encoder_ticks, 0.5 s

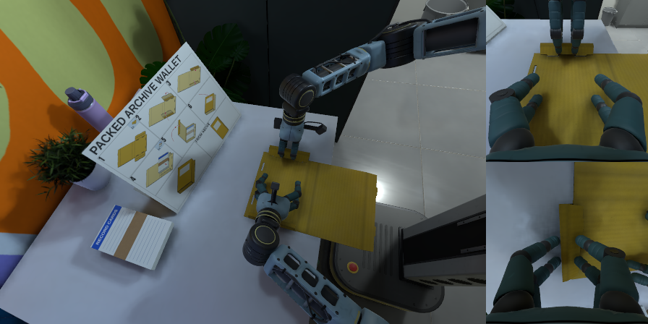R joints 50 28 -61 87 61 -88 -41, 495 -97 22, 1 16 -99, 1 99 16, 22, tips 18 -18 131, 19 20 132, -19 19 131, -19 -18 131. L joints 30 25 -38 76 94 -68 12, 495 33 30, -1 -86 -52, -100 1 0, 79, tips 18 48 131, 19 -48 131, -19 -48 131, -19 48 131. Torso joints 645. Base. Camera 451 286 644, 25 -43 -87, -95 -29 -13
2619,2365,1354,3033,2739,1052,1578,22,18,-18,131,19,20,132,-19,19,131,-19,-18,131,2391,2337,1617,2911,3116,1274,2185,79,18,48,131,19,-48,131,-19,-48,131,-19,48,131,645,0,0,2048

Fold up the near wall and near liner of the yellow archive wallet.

2641,2316,1315,2988,2697,1021,1600,22,18,-18,131,19,20,132,-19,18,131,-19,-18,131,2392,2331,1614,2895,3112,1275,2176,79,18,48,131,19,-48,131,-19,-48,131,-19,48,131,644,0,0,2048
